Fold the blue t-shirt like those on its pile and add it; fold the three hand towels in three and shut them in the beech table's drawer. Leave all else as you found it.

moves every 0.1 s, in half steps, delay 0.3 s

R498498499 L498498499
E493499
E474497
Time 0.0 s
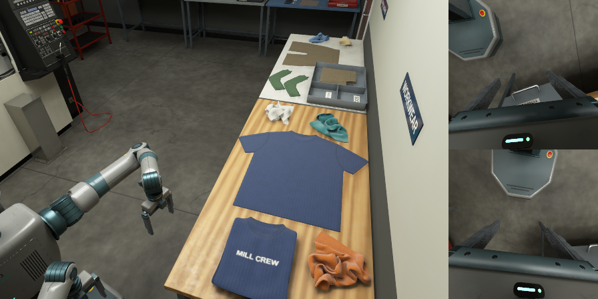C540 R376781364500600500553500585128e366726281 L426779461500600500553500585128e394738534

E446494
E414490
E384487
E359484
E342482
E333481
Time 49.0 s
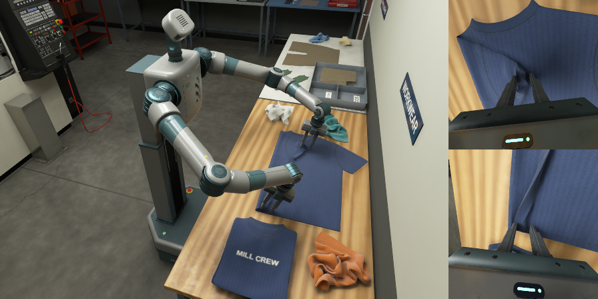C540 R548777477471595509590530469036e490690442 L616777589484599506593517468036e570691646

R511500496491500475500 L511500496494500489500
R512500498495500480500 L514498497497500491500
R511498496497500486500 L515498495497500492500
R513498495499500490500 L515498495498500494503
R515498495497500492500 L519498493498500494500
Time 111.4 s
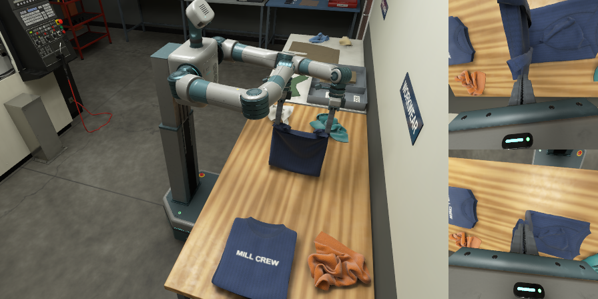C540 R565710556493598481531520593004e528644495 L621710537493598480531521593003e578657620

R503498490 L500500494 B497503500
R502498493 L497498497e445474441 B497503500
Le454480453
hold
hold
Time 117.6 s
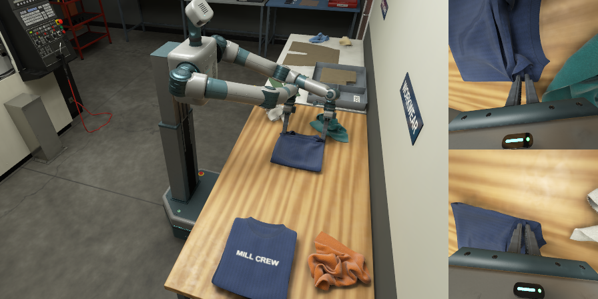C540 R590773624491596472531529591011e551683575 L645774605489593466530536589011e586701680

R498494501513500495508 L497494497517500494508
R499496498513500495500 L494494496517500494500
R499498496513500495510 L494494494517500494510
R497498491513500495500 L493496492517500494500
R495498487513500495508 L490496489517500494507
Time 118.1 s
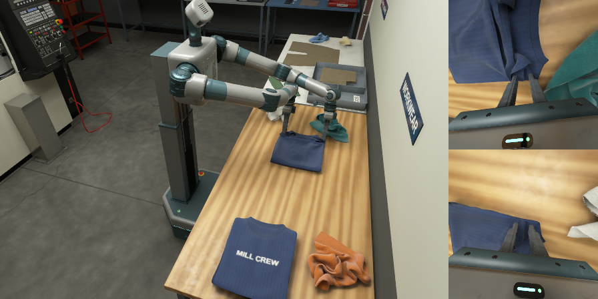C540 R591772624494598481531520593030e552683568 L646773605492597477531525592031e587698678

R493498481513500495500 L488494485517500494500
R493498481511500496500 L488494485515500495500
R492498484508500497500 L490496489511500496503
R494498489506500498500 L491498493508500497500
R496498495 L494498496
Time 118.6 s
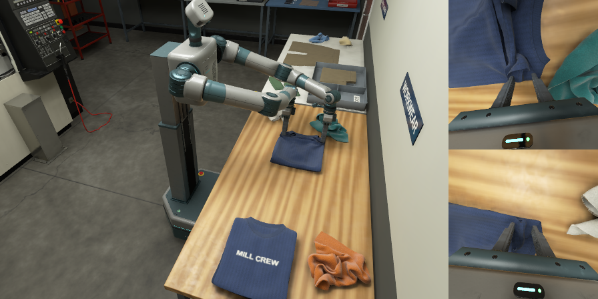C540 R590772622497599490532510594048e551683558 L645772603497599489531512594048e587696672

R497498497502500499503
hold
hold
hold
hold
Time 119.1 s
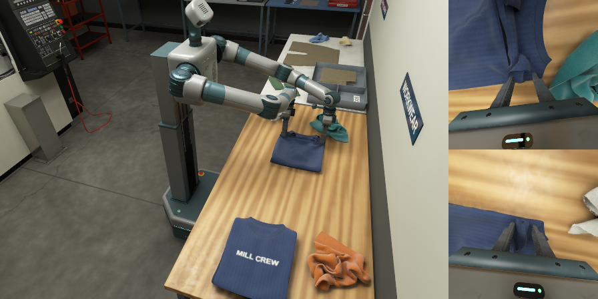C540 R590772620499600493532507595048e550683553 L644772602498600493531507595051e587695669

hold
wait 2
R497496497500500500497 L496496499500500500497
R497492497500500500491 L494492496500500500492
R495488493 L493488492502500499500
R497484491503500501491 L490482489502500499490
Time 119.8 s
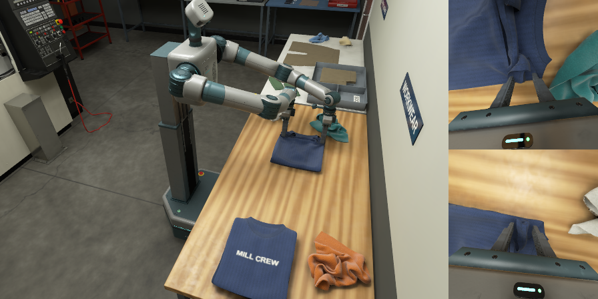C540 R590772620499600493532507595051e550683553 L644772602498600493531507595051e587695669

R495482485504500501500 L488480485504500499500
R493480481504500501490 L487478481504500499490
R493484479504500499500 L487482475506502498500
R493488479504500499490 L486486473506502498492
R490496478506500498490 L486494471506500498495
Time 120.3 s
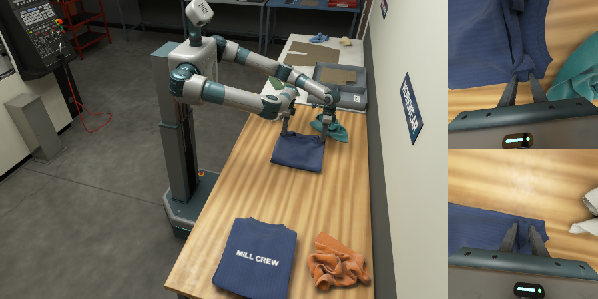C540 R589770618498600495532505595023e550682549 L642769599498600494531506595022e587694667

R491500474508500497497 L486500471506500498500
R488508472508500497500 L484506467508500497493
R490512472508500497497 L486512467508500497500
R490516478508500499500 L488514472509500497500
R494518483508500497500 L491516482509500497500
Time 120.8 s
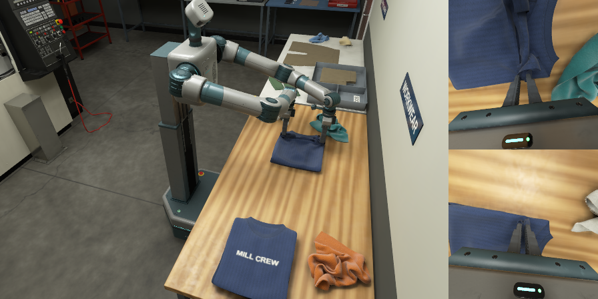C540 R588769614499600499532502595010e549682543 L640768594499600498532502595018e587692662

R495522493509500497500 L492518490509500497500
R497524499509500497500 L495522498509500497500
R498524501509500497500 L497522503509500497500
R499520503509500497505 L498520505509500497503
R500514506508500497503 L499512509508500497497
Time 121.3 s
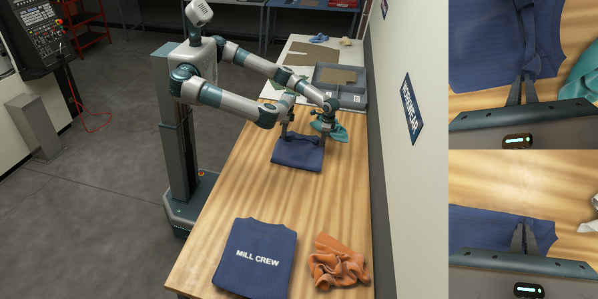C540 R587773610501600505532495595007e546684536 L639772589501600505532495595010e584693652

R502508512 L501506515
R505502520502500499497 L504500524
R506500528 L508498533499500498504
R508500535500500500503 L512498540
R509500537 L513498542
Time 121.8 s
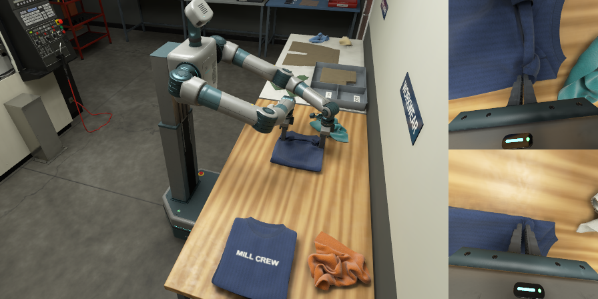C540 R588776612503599510532490594006e544688534 L639775591503599510532489594004e583694649

R509498537 L510496541
R509498533 L509496537
R509496531 L508496535
R509496531 L509496533e507494514
R509496531 L509496533
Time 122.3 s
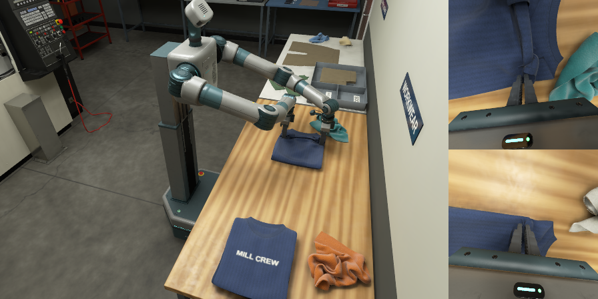C540 R590776618503599510532490594008e546689539 L642775598503599510532490594007e585694655

R507496532 L509494533
R508496533 L508494533
R508496535 L508494535
R511496536 L509496537
R511496536 L508496535500500500503
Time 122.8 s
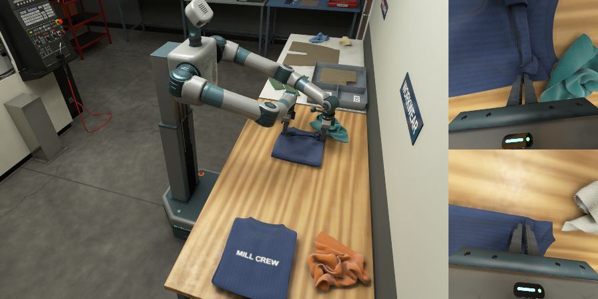C540 R592775625503599510532490594008e548689547 L645775606503599510532490594007e587694663

R508494529 L506494528
R504492518498500501505 L502490516498500501506
R500486506496500501500 L498484507496500501500
R499478498494500500507 L496478501494500502504
R500468494494500500500 L494470500494500502500
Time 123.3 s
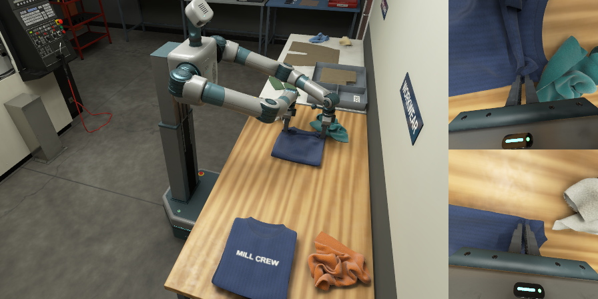C540 R594775631503599510532490594008e549689553 L647774612503599510532490594013e588694668

R499460492494500502503 L490464497494500502500
R499460492494500502500 L490462497494500502500
R497462491494500502500 L490466497494500502503
R497470492 L493474498
R498480494 L493482498
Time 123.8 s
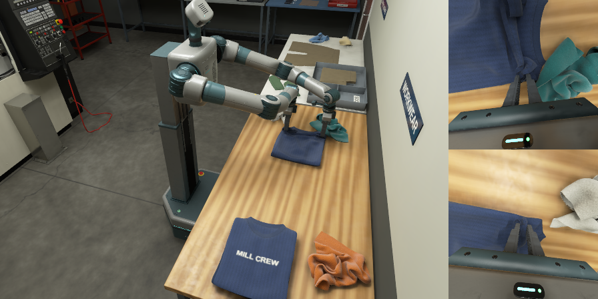C540 R595770631502600506532494595020e550685556 L646769613502600506532494595017e588693672

R499488496498500501500 L496488499
hold
hold
hold
hold
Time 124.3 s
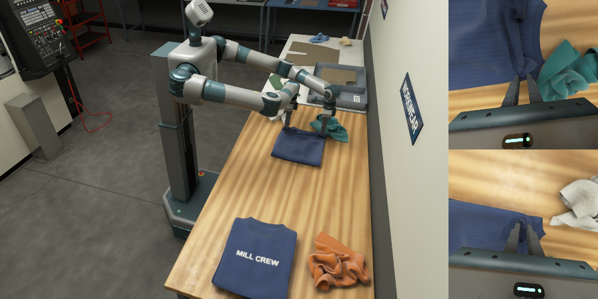C540 R595765630501600503532497595020e551681556 L645765612501600504532496595020e589691675

hold
R496498495500504500500 L495498498500502500500
R495498493500508500503 L494498494500508500503
R495498487500514500500 L492496488498514501500
R494496483500520500505 L490496484498522501500
R494496477500530500500 L489496481498530501500
R493496473500538500500 L485496476500538500504e501492478
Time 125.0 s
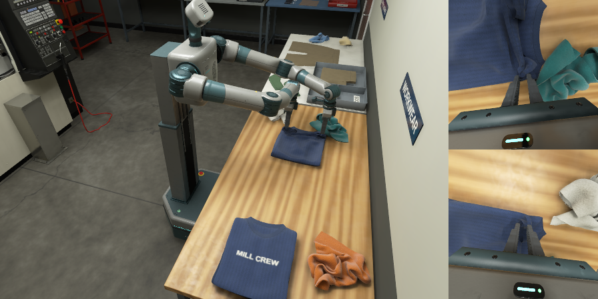C540 R595765630501600503534497594020e551681556 L645765612501600503533496594023e589691675

R493496468498544501500 L484496474501544502500e498490477
R491496469498546501505 L484494472501546502500e500490475
R491496469498546501500 L484496474498546501500e502494476
R491498469500546500503 L484496474498546501505e498498477
R492498471501546502500 L485498476498546501500e498498477
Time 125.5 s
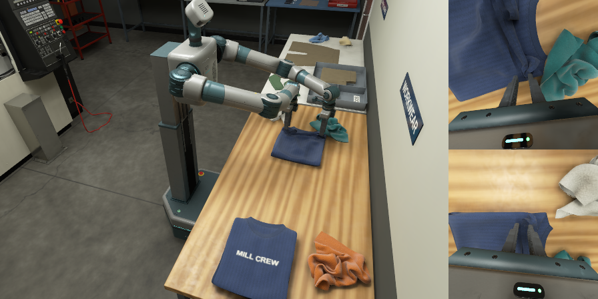C540 R594765625501600503553497585025e551681551 L643765608501600503553497585027e589690673

R493498473499546503500 L485498476499546503503
R493498473499546503500 L486498477501546502500
R491498475498546501505 L488496477498546501500
R491498475498546501500 L486496479498546501500
R491498475498546501500 L486496479498546501505
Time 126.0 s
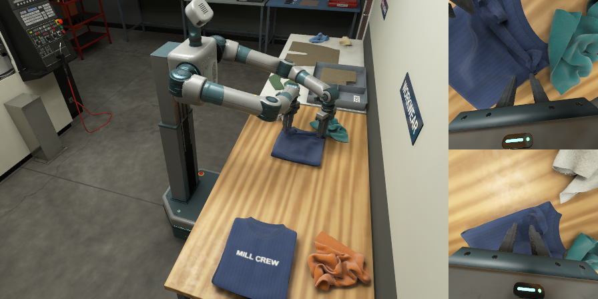C540 R593764619501600502578498562033e549682546 L641765603501600501579499562035e589689670

R494498477498546501500 L486498479500546500500
R493498479500546500504 L489498481500546500500
R493500481500546500500 L489500481500546500500
R493502481500548500500 L490500482500546500500
R493506481500548500500 L490504482500546500500
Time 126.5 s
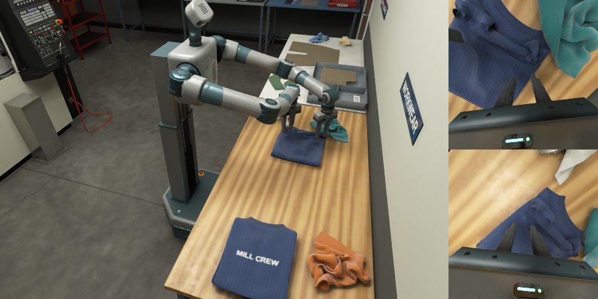C540 R592764614500600500595500532038e548682542 L639764598500600500595500532040e589689668

R494510483500546500500 L490508484500546500503
R494512483500544500500 L491512486500546500500
R495514485500544500503 L492514488500544500500
R495512487500540500500 L492512490500538500500
R495510491500532500500 L493510492500532500500
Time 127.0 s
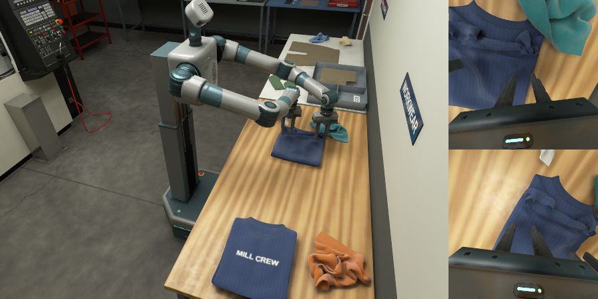C540 R591765610500600500600500498042e547684538 L637765595500600501600500499040e588689664

R495506493500522500500 L494506494500524500500
R496504495500514500500 L494504496500516500500
R497502497500508500500
hold
hold
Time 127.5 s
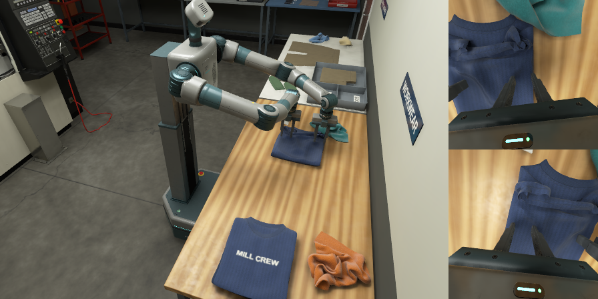C540 R590768608500600500596500472045e545687537 L636768593500600501596500472043e588690662

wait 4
R496496495 L499496503
R493494487502500499508
R493490473504500499500 L498496507
R492486460508500497518 L497498510e500496506
R493484445509500497500 L498498513499502498500e503496509
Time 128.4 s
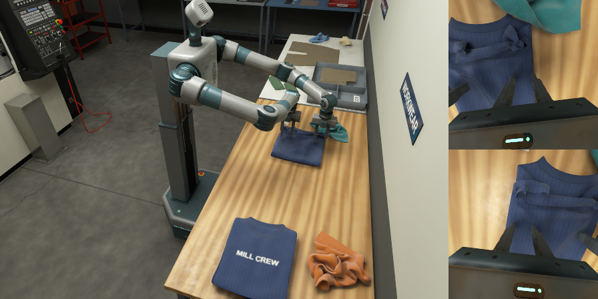C540 R590769607500600500595500468045e545687536 L636769592500600501595501469043e588690662

R494484436511500496511 L498498513499502498497
R499486430513500495500 L499496515
R504488428513500495511 L497496516
R510492433515502495500 L497498516498500501500
R516494437513502495514 L497498516
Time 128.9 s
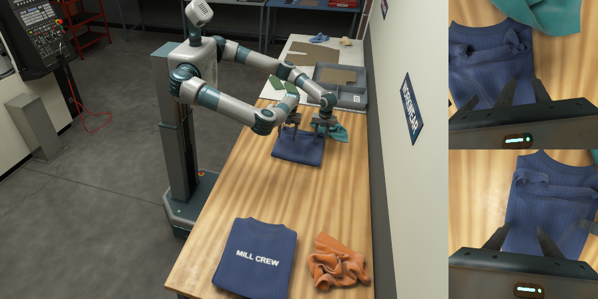C540 R589766597502600506595500468075e539687522 L636769595500600500595500468040e588689665

R524496443515500495500 L498500513
R534500446515500495515 L498500513
R549504447517500494500 L498504511
R558512448517500494513 L498508511
R552518456517500494500 L497512510
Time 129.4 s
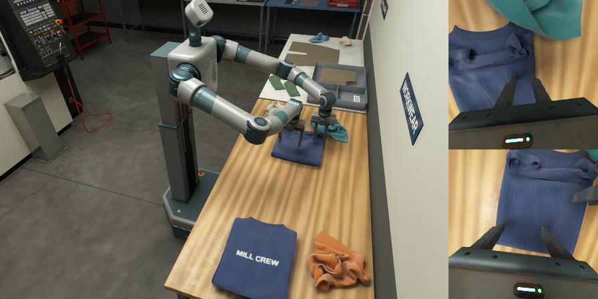C540 R592765585505599515595500468100e533687511 L636769597500600499595500468040e589690668

R542524468514500493500 L499514509
R524530483511500494500 L498512507
R511536494 L498510505
R502532499 L498506505
R497524503 L497504503
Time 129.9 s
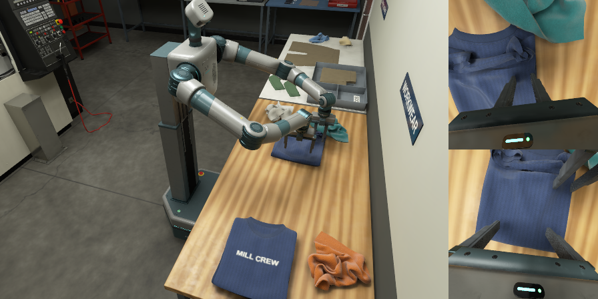C540 R603769574509596528595500468128e528692507 L636771600500600499595500468040e589691670

R498512501
R498504501 L498500501
R498500501
hold
hold
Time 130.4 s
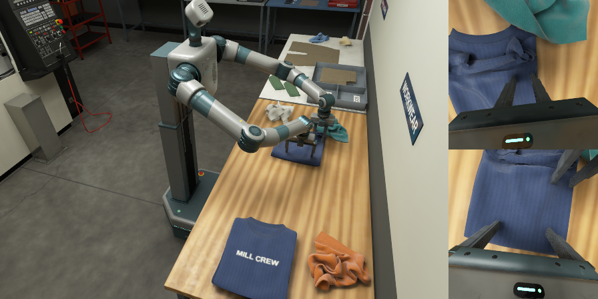C540 R604774574510595529595500468128e527695508 L636773600500600499595500468040e588692671

hold
hold
hold
R499496503 L497496503
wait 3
L498498501
hold
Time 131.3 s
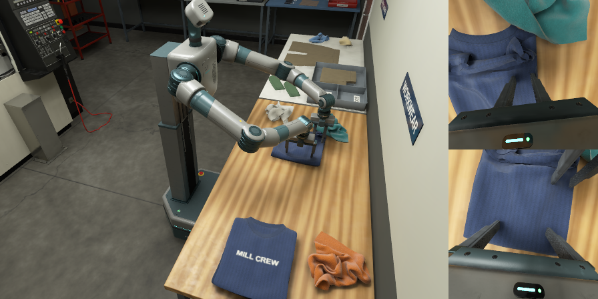C540 R604774574510595529595500468128e527695508 L636773600500600499595500468040e588692671

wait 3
R498500501
R499504503
R499508504
R499510504
R499510504
R499510504
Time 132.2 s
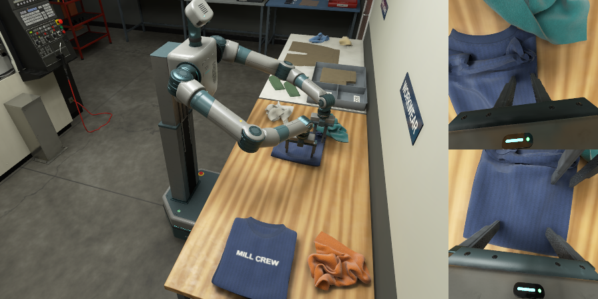C540 R604775574510595529595500468128e527695508 L636773600500600499595500468040e588692671

R499510504
R499510504
R499510503
hold
R497508503
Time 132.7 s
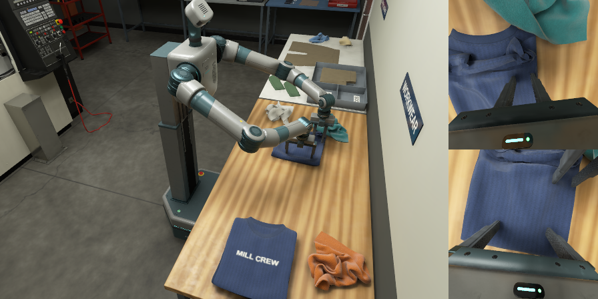C540 R605777575510595529595500468128e528696509 L636773600500600499595500468040e588692671

hold
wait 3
L498500501502500499500
hold
L500502500
R498508505
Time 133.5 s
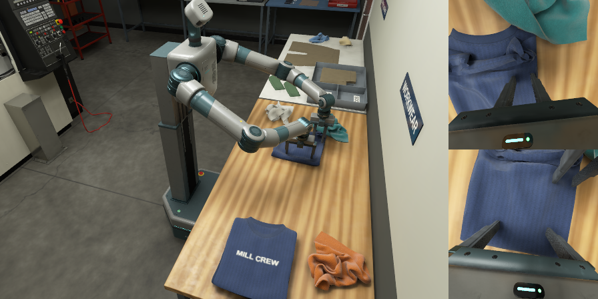C540 R605777575510595529595499468128e528697509 L636773600500600499595500468040e588692670

L498502501
hold
L498502501
hold
L498502501
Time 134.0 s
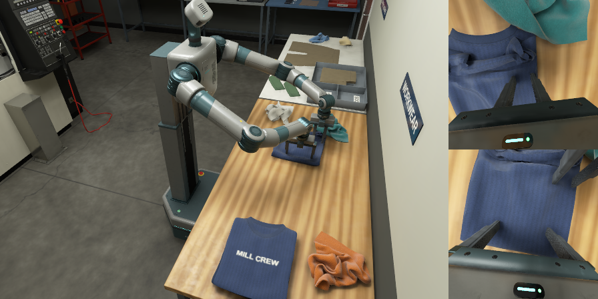C540 R605777575510595529595499468128e528697510 L636773600500600500595500468040e588692670

L499502504500500500497
L503502514
L505502521
L507502527
L507502527
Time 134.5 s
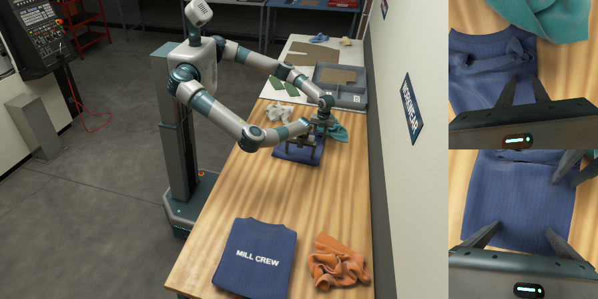C540 R605777575510595529595499468128e528697510 L636774600500600500595500468037e588693669

R497508503 L507502527
L507502527
L507502527500500500503
L507502527
L507504527500500500497
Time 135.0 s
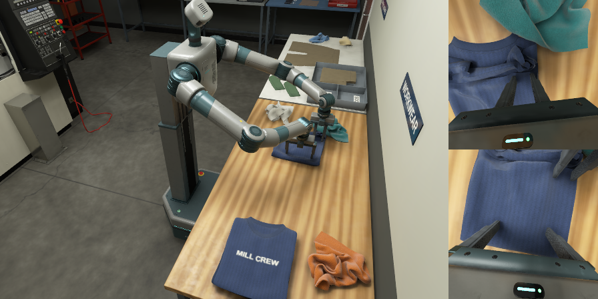C540 R605777575510595529595499468128e528697510 L638775605500600500595500468037e588693673

L506504528
L506502528
L507498527500500500509
L507498527
L507500527
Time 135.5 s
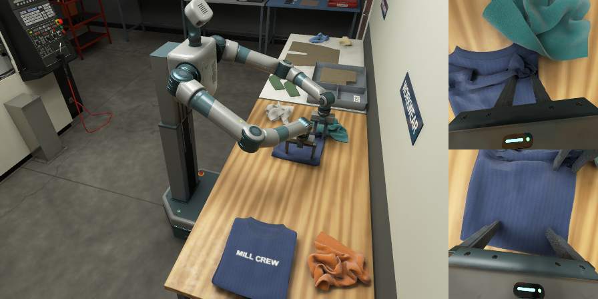C540 R605777575510595529595499468128e528697510 L640776611500600500595500468040e589693677

L507502525
L507500525
L507500525
L507500527
L507500527
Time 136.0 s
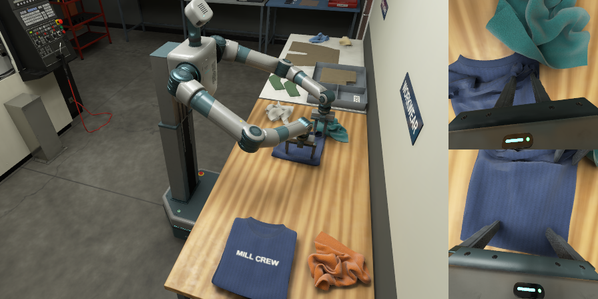C540 R605777575510595529595499468128e528697510 L642776616500600500595500468039e589693681

L507500527
L507500525
L507502527
L507502527
L506502523
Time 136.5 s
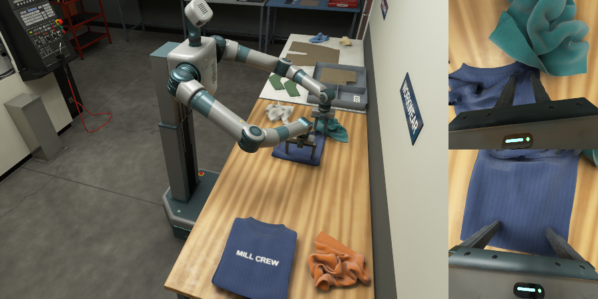C540 R605777575510595529595499468128e528697510 L643776621500600500595500468039e589694685

hold
hold
hold
hold
hold
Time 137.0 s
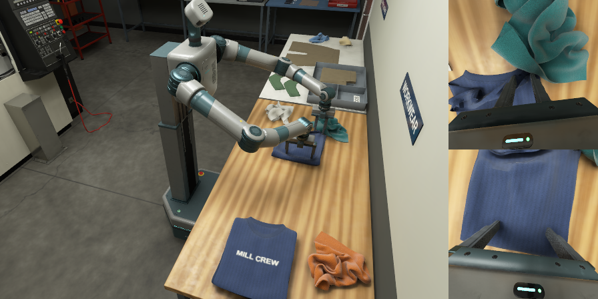C540 R605777575510595529595499468128e528697510 L645776626500600500595500468039e588694688

hold
L502498506
L504496511
L507490519
L503480520
L496462512
L485446501
L475448490
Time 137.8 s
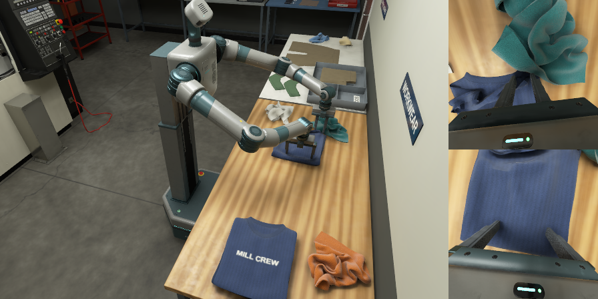C540 R605777575510595529595499468128e528697510 L646776628500600500595500468039e588693689

L467460486
L455474480
L446482474
L439484471
L432488469
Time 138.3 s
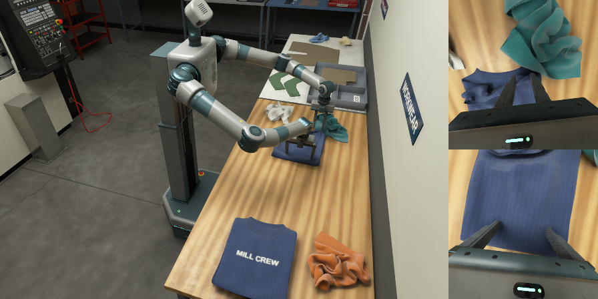C540 R605777575510595529595499468128e528697510 L641767627501600500595499468039e589690694

L427490468
L425492469e499504498
L424494472e499504498
L426496475
L424498482
